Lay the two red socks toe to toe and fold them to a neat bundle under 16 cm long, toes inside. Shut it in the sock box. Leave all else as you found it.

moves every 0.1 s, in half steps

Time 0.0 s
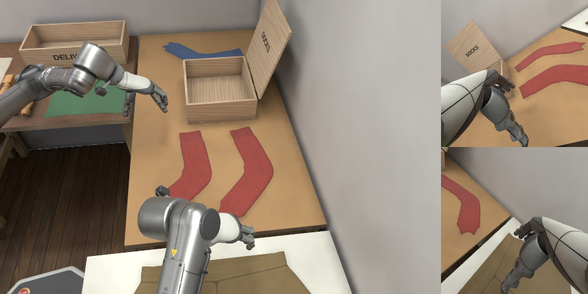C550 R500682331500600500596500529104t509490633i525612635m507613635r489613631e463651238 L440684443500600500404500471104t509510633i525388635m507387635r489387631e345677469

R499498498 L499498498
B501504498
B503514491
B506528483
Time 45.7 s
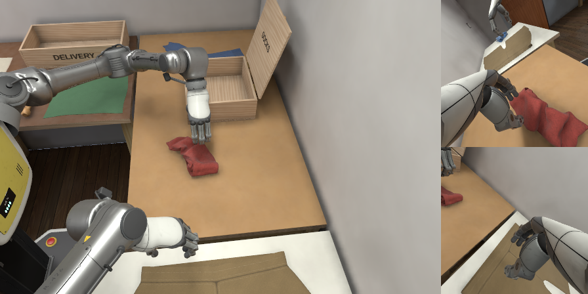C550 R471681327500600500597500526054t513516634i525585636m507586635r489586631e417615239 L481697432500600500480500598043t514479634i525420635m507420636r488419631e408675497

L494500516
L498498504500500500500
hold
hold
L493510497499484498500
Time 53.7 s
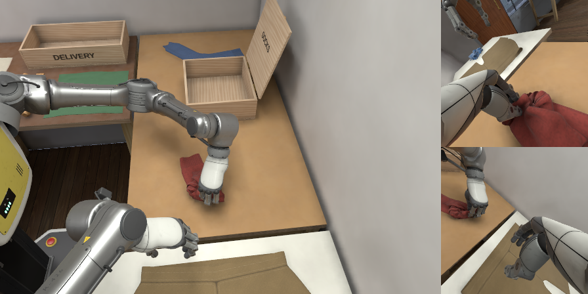C550 R471681327500600500597500526054t513516634i525585636m507586635r489586631e417615239 L491718384500600500522500597007t516463635i526440637m507439637r488443632e433682461

L498500501t498512499i499485499m500484499r500480500
Lt498513499i499487498m500488498r500489498
Lt498511500i500495499m500497499
hold
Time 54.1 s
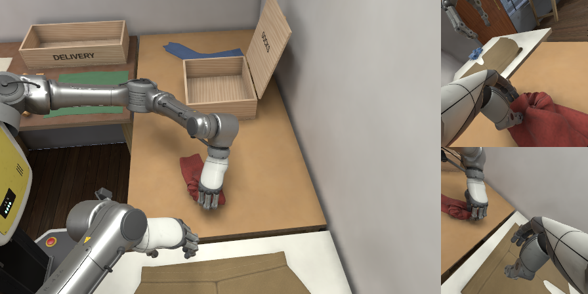C550 R471681327500600500597500526054t513516634i525585636m507586635r489586631e417615239 L491718384500600500522500598035t514475634i525424635m507423635r488424631e433682461

Lt499505500
hold
L498498504t500501500
Lt500500501
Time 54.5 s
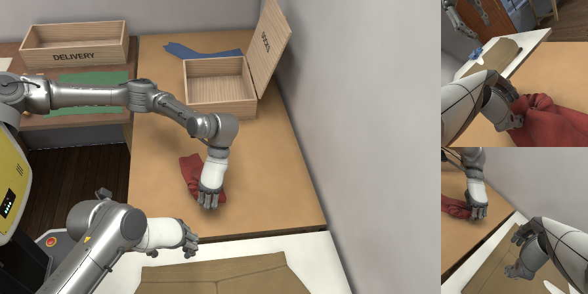C550 R471681327500600500597500526054t513516634i525585636m507586635r489586631e417615239 L492718385500600500522500598038t514478633i525424635m506424635r488424631e433682461

Lt500499501
Lt500498501
Lt500498500
Lt500498500
L498494501t500501500i500498500m500498500r500498500
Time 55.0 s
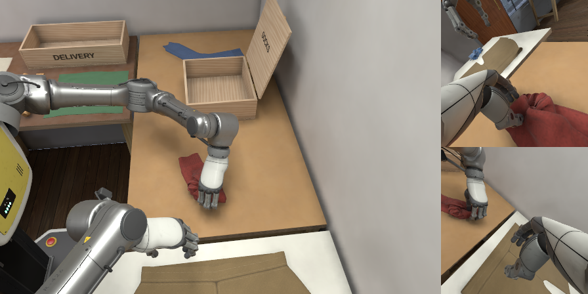C550 R471681327500600500597500526054t513516634i525585636m507586635r489586631e417615239 L492718385500600500522500598036t514476634i525424635m506424635r488424631e433682461

L498478501500496500500t500501500
L497460502500490500500
L494438509500488500500
L495424521500488500500t500502500i500498500m500498500r500498500
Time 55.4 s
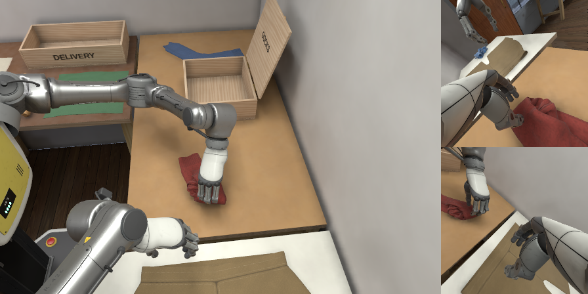C550 R471681327500600500597500526054t513516634i525585636m507586635r489586631e417615239 L491708386500600501516499599039t514477634i525422635m506422635r488422631e433679463

L492426537500488500500i500497500m500497500r500497500
L488436552500488500500
L483458567498488501500t500501500
L482476573498488501500
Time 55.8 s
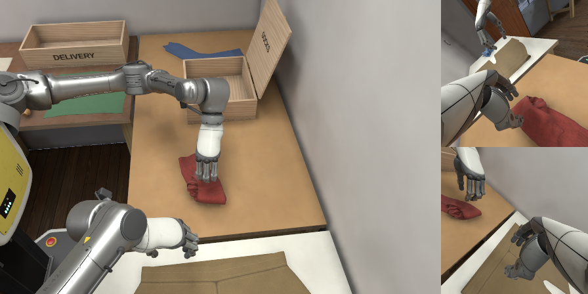C550 R471681327500600500597500526054t513516634i525585636m507586635r489586631e417615239 L489697398500600500506500600043t514479634i525419635m506419635r488419631e430673472

L483490567500488500500
L484496555500490500500
L488498542500490500500
L491500528501490502500
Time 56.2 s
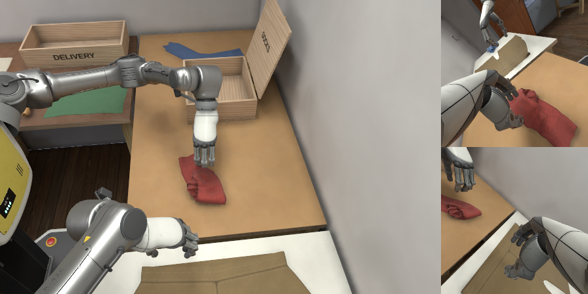C550 R471681327500600500597500526054t513516634i525585636m507586635r489586631e417615239 L486696409501600500498500600044t514479634i525419635m506419635r488419631e423674482

L495500513
hold
L498498501500500500500
hold
R499498506500498500500t500503500i500497500m500497500r500498500 L495496506500498500500
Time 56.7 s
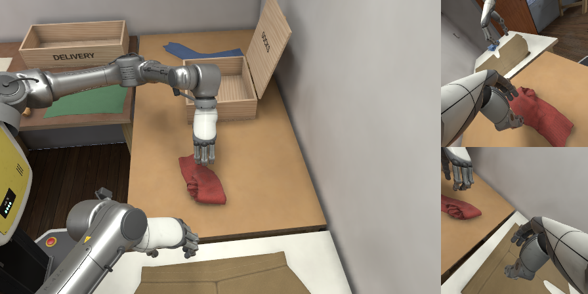C550 R471681327500600500597500526054t513516634i525585636m507586635r489586631e417615239 L486696410500600500497500600044t514479634i525419635m506419635r488419631e422674483

R499500520499496498500t501506500i500494500m500494500r500494500 L484492526500496500500
R502502538498494497500t501509500i500491500m500491500r500491500 L472488551500494500500e465490544
R505504560498492497500t502509500i500494500m500495500r500494500 L457484576500492500500
R509504579496492498500t500503500i500494500m500495500r500495500 L449480591500492500500
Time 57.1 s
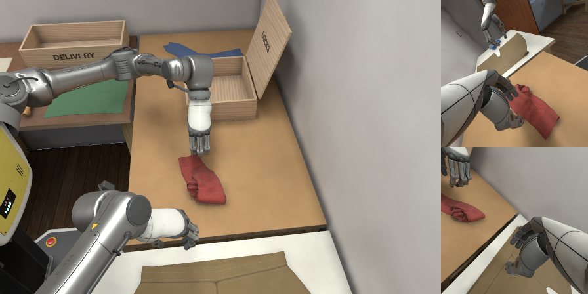C550 R473682334501600499595499530037t514524634i525577636m507578635r489578631e423615245 L481694419500600500492500600044t514479634i525419635m506419635r488419631e415672492

R509506594496492498500t500502500m500496500r500496500 L446482598498492501500
R510508602498492497500t500499500i500499500m500499500e568496587 L443484598498492501500
R511510604499492496500t500505499i499497499m500499499e563498595 L445488589500492500500
R513510603499492496500t500501500i500499500m500499500e557502597 L451490577501492502500
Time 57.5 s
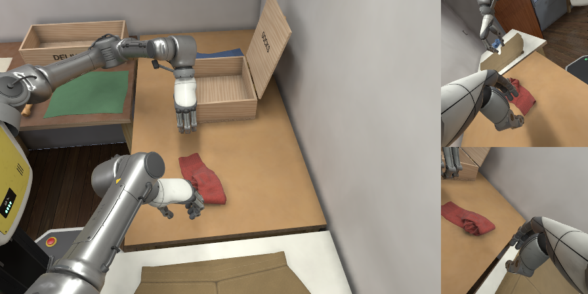C550 R475684355503600497593499536032t515526634i525574635m507575635r489575631e437614263 L470691439501600500486500599044t514479634i525419635m506419635r488419631e398669506

R513508603501492497500i500499500m500499500e550506597 L458492563499492503500
R513510603499492498500t500503500i500498500m500498500 L466494550501492502500
R512512601498492497500t500500501i500501500m500499500 L476496536501494502500
R512514601499492496500m500501500 L484496523500494500500
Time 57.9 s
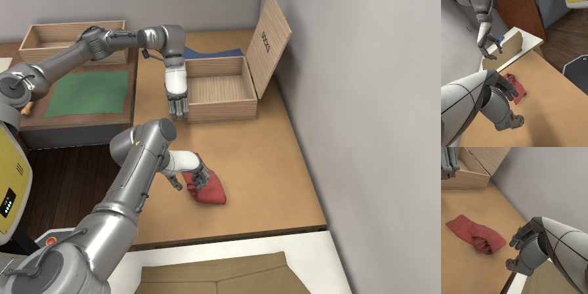C550 R478686378504600495591499541028t515528634i525572635m507573635r489574631e446615285 L463690451500600500481500598044t514479634i525419635m506419635r488419631e387666512

R513518600499492496500t500499500m500501500 L490496510
R511526597499490496500
R510534592499490496500 L498498497501500502500
R509540584499492496500
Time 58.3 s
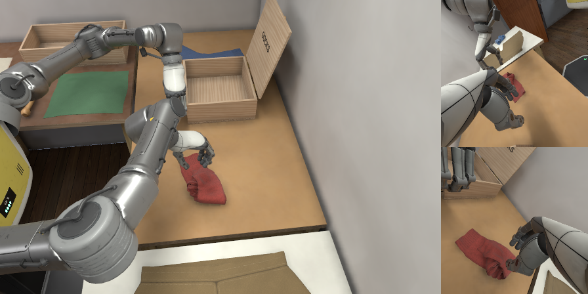C550 R481692399506600493588498547030t515528634i525574635m507574635r489574631e451620306 L461690453500600500479500598044t514479634i525419635m506419635r488419631e385665513

R508546568501492494500 L499498498
R505548553502492496500
R503548532501494497500
R501544516
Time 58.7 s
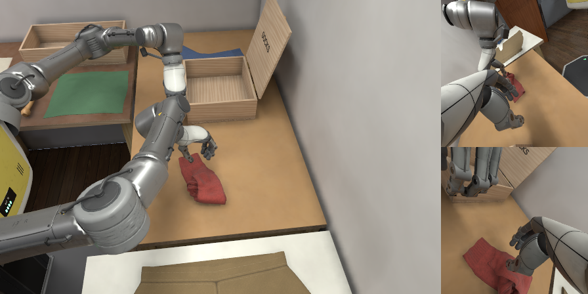C550 R483702412508599493586497552030t515528634i525574635m507574635r489574631e453627318 L462690453500600500479500598044t514479634i525419635m506419635r488419631e385665513

R501536504
R500522500
R499510496
hold
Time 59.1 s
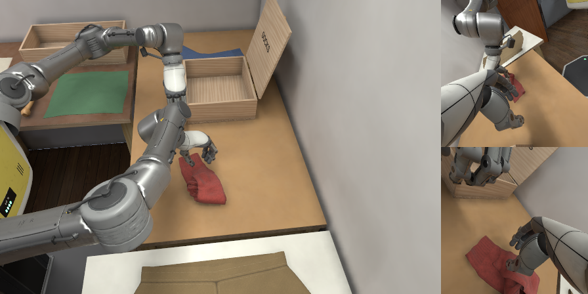C550 R483708413509599493585496552030t515528634i525574635m507574635r489574631e454630320 L462690453500600500479500598044t514479634i525419635m506419635r488419631e385665513

hold
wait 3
R499498496 L499496496
L498496494
R499498496
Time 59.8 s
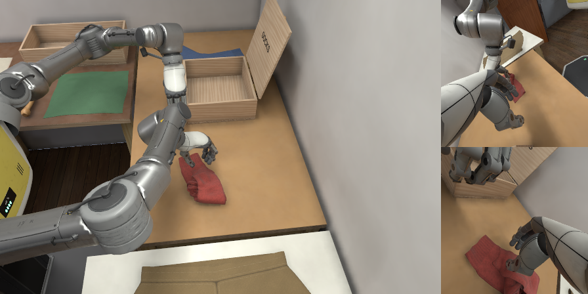C550 R483708412509599493585496552030t515528634i525574635m507574635r489574631e454631319 L462689452500600500479500598044t514479634i525419635m506419635r488419631e385665513

hold
L499498498
hold
R499508498
R499524498
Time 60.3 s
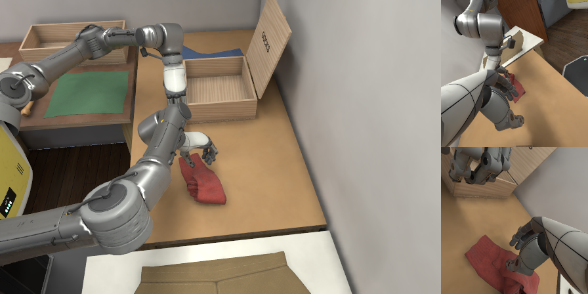C550 R483709412509599493585496552030t515528634i525574635m507574635r489574631e454631319 L462689452500600500479500598044t514479634i525419635m506419635r488419631e385665513

R499536498
R499542498
R497540499
R497530499502500499500
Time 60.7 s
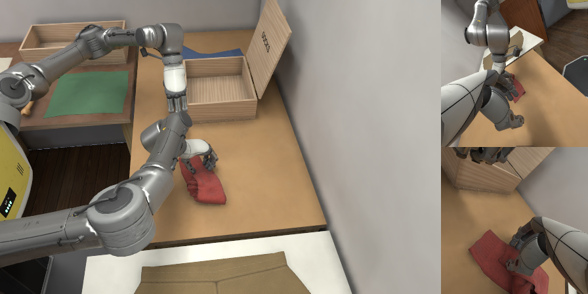C550 R483717412509599493585496552030t515528634i525574635m507574635r489574631e454636321 L462690452500600500479500598044t514479634i525419635m506419635r488419631e385665513

R499516498t500503500i500496500m500496500r500497500
R502504499t501504500i500495500m500495500r500495500
R503500501i500495500m500495500
R503498501t501504500i500495500m500495500r500495500
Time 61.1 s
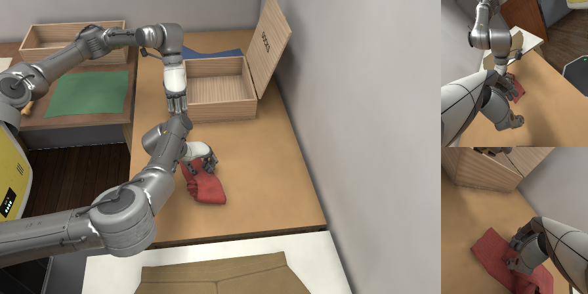C550 R484720413509599493585496552023t515531634i525569635m507570635r489570631e455638321 L462689452500600500479500598044t514479634i525419635m506419635r488419631e385665513

R503498501i500495500m500495500r500495500
R503498501t500503500i500495500m500495500r500495500
R503498501t500503500i500494500m500495500r500495500
R503498501t501504500i500494500m500495500r500495500
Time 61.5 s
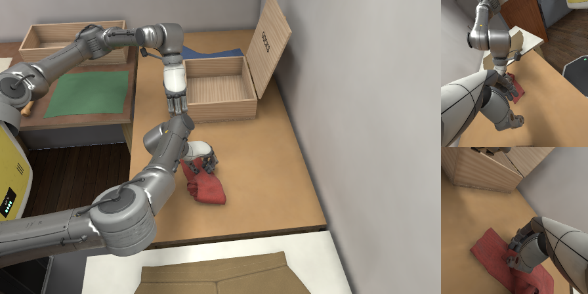C550 R485720413509599493585496552014t516534634i525563636m507564635r489564631e455638321 L462690452500600500479500598044t514479634i525419635m506419635r488419631e385665513

R504498502i500494500m500495500r500495500
R504498502t501504500i500494500m500495500r500495500
R503498501t501504500i500494499m500495500r500495500
R503498501t501504500i500493499m500494500r500495500
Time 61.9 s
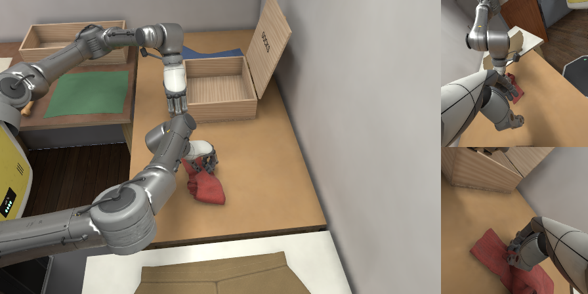C550 R486720414509599493585496552004t516537634i525557636m507558636r489558631e455638322 L462690452500600500479500598044t514479634i525419635m506419635r488419631e385665513

Rt501505500m500494500r500495500
R500500500t501507500m500494499r500495500
Rt501506499i499497499m500497499
Rt501512497i498494498m499496498
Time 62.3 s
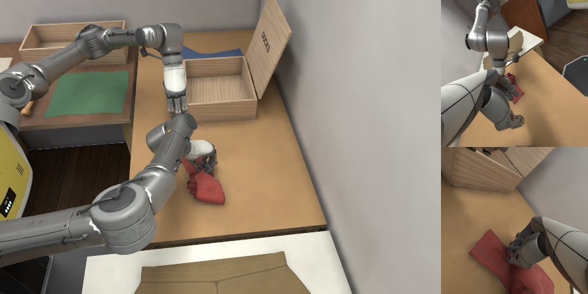C550 R487719414509599493585496552001t516537636i526554636m507554637r489552632e455638322 L462689452500600500479500598044t514479634i525419635m506419635r488419631e385665513

Rt502516495i497491497m499494497
R498496497t502517495
R499484496t502516495
R500470493t502516495
R500458490t502516495
